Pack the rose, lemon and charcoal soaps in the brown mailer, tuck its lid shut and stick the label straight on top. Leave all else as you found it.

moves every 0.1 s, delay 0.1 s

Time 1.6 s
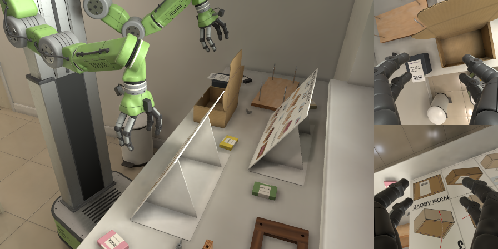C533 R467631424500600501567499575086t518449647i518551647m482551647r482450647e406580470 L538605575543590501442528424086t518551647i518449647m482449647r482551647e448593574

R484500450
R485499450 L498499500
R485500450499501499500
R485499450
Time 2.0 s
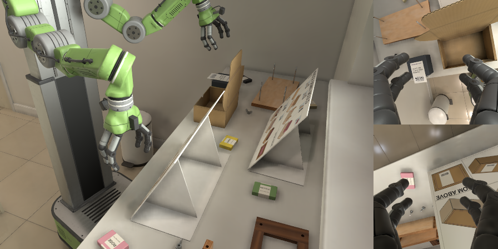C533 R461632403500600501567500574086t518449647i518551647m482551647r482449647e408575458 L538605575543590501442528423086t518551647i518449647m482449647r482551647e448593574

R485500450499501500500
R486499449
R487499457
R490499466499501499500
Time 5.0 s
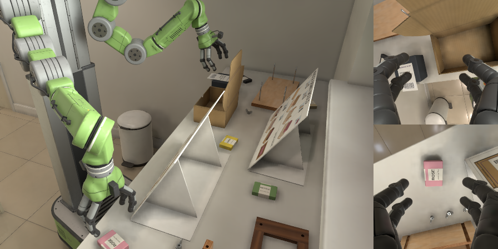C533 R453658377500600500568500573086t518449647i518551647m482551647r482449647e409592440 L538631575543590501442528424086t518551647i518449647m482449647r482551647e447620574

R499512501e501516500 L499512501e504516500
hold
hold
R499499501
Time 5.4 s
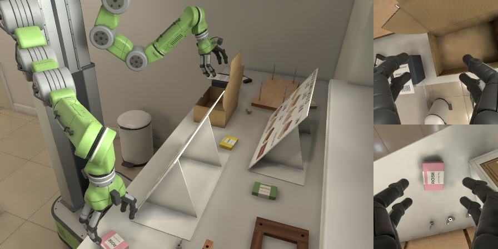C533 R453663377500600500568500573086t518449647i518551647m482551647r482449647e409596441 L538636575543590501442528424086t518551647i518449647m482449647r482551647e448624574

hold
hold
R498507501t500504500i500497500m500497500r500503500 L500500500
R497515500t500506500i500495500m500495500r500505500
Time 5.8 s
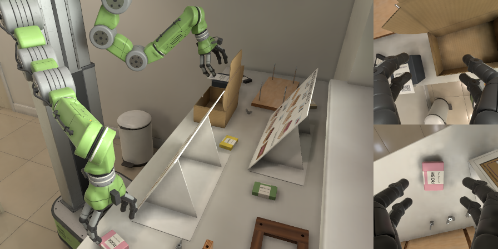C533 R453663377500600500568500573086t518449647i518551647m482551647r482449647e409596440 L538636575543590501442528424086t518551647i518449647m482449647r482551647e448624574

R496524500
R496528499i500495500m500495500r500505500
R497529500i500495500m500495500r500505500
R498525500
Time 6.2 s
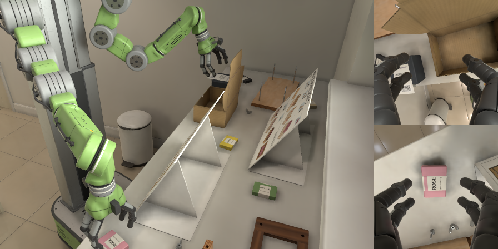C533 R452673376500600501568500573075t518455647i518546647m482546647r482455647e409599439 L538636575543590501442528424086t518551647i518449647m482449647r482551647e448624574

R498519501499500500500t500501500i500497500m500497500 L499500501
R499511501t500503500
R499504501t500502500i500495500m500495500r500506500
R499501501t500509499i500484498m500484498r500516498
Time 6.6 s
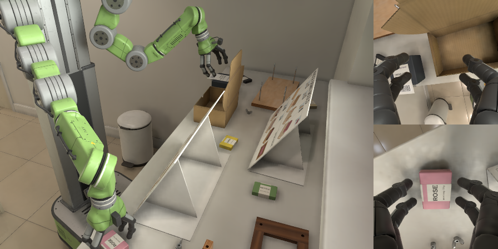C533 R452681376500600500568500573070t518457647i518542647m482542647r482458647e410601439 L538636575543590501442528424086t518551647i518449647m482449647r482551647e448624574

Rt500502500i500497500m500497500r500503500
Rt500500499i500504500m500504500r500495500
Rt500496500i500509501m500509501
Rt500498500i500506500m500506500
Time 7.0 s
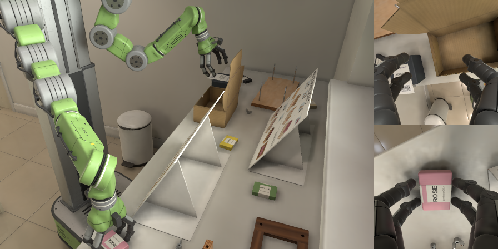C533 R452681376500600500568500573063t518459646i518538647m482538647r482462646e410601439 L538636575543590501442528424086t518551647i518449647m482449647r482551647e448624574

Rr500498500
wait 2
Rt500506500i500494500m500494500r500506500
R498500501t500511500i500489500m500489500r500511500
R498501501t500512500i500488500m500488500r500512500
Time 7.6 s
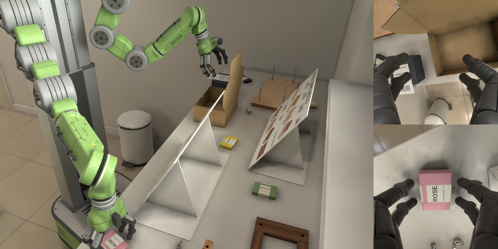C533 R452681376500600500568500573063t518461647i518540647m482540647r482460646e410601439 L538636575543590501442528424086t518551647i518449647m482449647r482551647e448624574

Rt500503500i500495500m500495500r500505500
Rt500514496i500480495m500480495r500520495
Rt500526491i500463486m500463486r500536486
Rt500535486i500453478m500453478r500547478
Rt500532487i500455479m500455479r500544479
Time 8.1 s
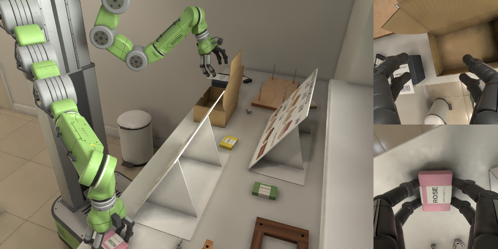C533 R452681376500600500568500573045t518470646i518531646m482531646r482470646e410601439 L538636575543590501442528424086t518551647i518449647m482449647r482551647e448624574

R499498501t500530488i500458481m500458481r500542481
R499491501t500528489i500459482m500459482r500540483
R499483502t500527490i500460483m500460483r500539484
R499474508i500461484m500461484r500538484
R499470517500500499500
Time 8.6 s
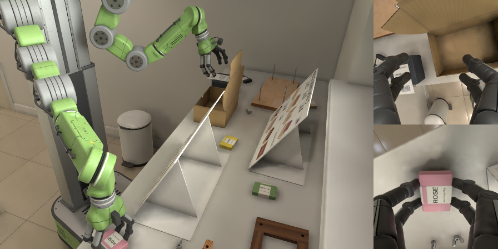C533 R452677376500600500568500573045t518470646i518531646m482531646r482470646e408602441 L538636575543590501442528424086t518551647i518449647m482449647r482551647e448624574

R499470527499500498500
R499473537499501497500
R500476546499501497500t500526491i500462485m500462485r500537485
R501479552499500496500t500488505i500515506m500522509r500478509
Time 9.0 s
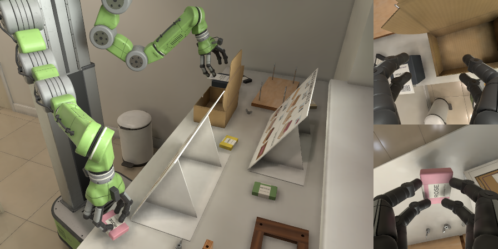C533 R452665388504600497569499572000t518491639i518504637m482505637r482495637e403608454 L538636575543590501442528424086t518551647i518449647m482449647r482551647e448624574

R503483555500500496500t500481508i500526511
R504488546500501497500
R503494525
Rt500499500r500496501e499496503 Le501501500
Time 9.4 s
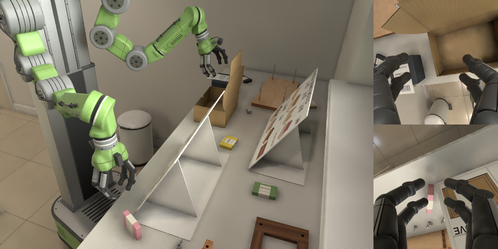C533 R453658408509599495569498572037t518473647i518526647m482526646r482475646e398613467 L538636575543590501442528423086t518551647i518449647m482449647r482551647e448624574

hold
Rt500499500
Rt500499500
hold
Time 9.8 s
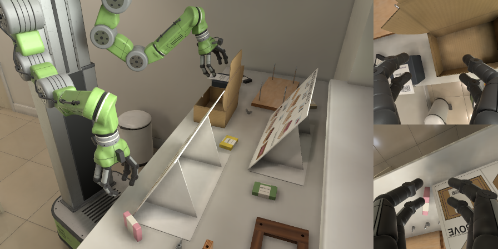C533 R454659408509600496570497572040t518472647i518528647m482527647r482472647e398612467 L538636575543590501442528424086t518551647i518449647m482449647r482551647e448624574

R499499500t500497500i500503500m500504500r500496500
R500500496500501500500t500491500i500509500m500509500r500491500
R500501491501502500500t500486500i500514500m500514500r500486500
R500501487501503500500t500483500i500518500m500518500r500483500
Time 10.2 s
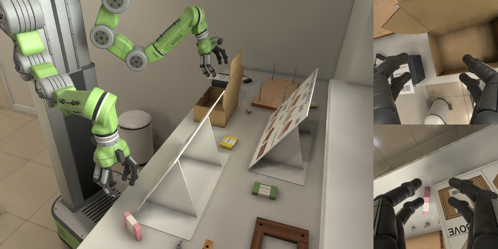C533 R454659407509600496570497571050t518467647i518532647m482532647r482467647e398612465 L538636575543590501442528423086t518551647i518449647m482449647r482551647e448624574

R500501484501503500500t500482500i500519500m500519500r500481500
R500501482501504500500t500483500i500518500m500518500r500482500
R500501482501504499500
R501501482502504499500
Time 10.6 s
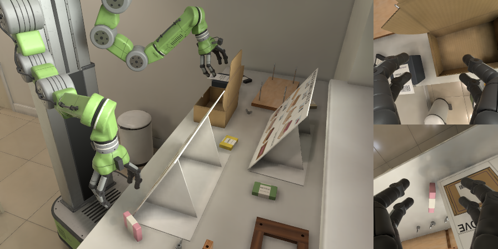C533 R454660400508600498574496567093t518445647i518554647m482554647r482446647e401610460 L538636575543590501442528424086t518551647i518449647m482449647r482551647e448624574

R501501483502504499500
R501501483501504500500
R501502483500503500500
R502501483500502500500
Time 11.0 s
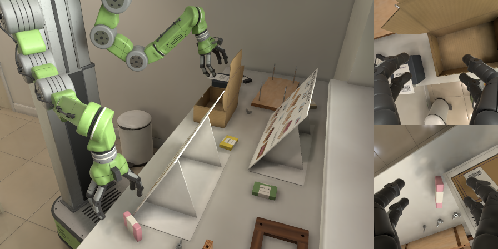C533 R455661393508600500577494563100t518442647i518557647m482557647r482442647e404606453 L538636575543590501442528424086t518551647i518449647m482449647r482551647e448624574

R503502484500502499500
R504503485
R505505486500501500500
R506505486
